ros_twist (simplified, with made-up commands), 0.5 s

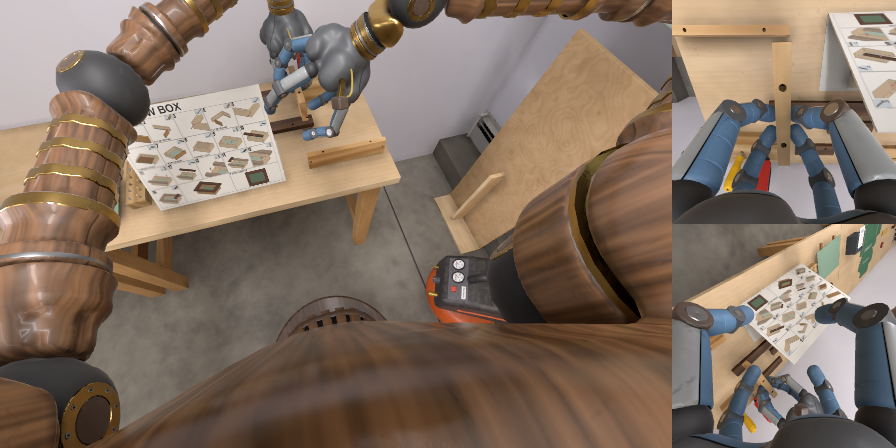R 554 -54 364, 24 67 -71, 83 23 50, 109, tips 0 -64 179, 65 0 179, 0 64 179, -64 0 179. L 792 -83 243, -3 -2 -100, -71 71 1, 23, tips 0 21 178, 22 -2 177, 2 -22 178, -19 2 178. Base. Camera 96 -20 744, 40 -11 -91, -26 -97 0

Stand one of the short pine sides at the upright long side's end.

right_twist: {linear: {x: 0.000, y: 0.000, z: 0.001}, angular: {x: 0.00, y: 0.00, z: 0.00}}
right_gripper: {position: 0.109}
right_thumb: {thumb_x: 0.000, thumb_y: 0.000, thumb_z: 0.000}
right_index: {index_x: 0.000, index_y: 0.000, index_z: 0.000}
right_middle: {middle_x: 0.000, middle_y: 0.000, middle_z: 0.000}
right_ring: {ring_x: 0.000, ring_y: 0.000, ring_z: 0.000}
left_twist: {linear: {x: -0.004, y: -0.001, z: -0.207}, angular: {x: 0.00, y: 0.00, z: 0.00}}
left_gripper: {position: 0.008}
left_thumb: {thumb_x: 0.000, thumb_y: 0.000, thumb_z: 0.000}
left_index: {index_x: 0.000, index_y: 0.000, index_z: 0.000}
left_middle: {middle_x: 0.000, middle_y: 0.000, middle_z: 0.000}
left_ring: {ring_x: 0.000, ring_y: 0.000, ring_z: 0.000}
cmd_vel: {linear: {x: 0.000, y: 0.000}, angular: {z: 0.000}}
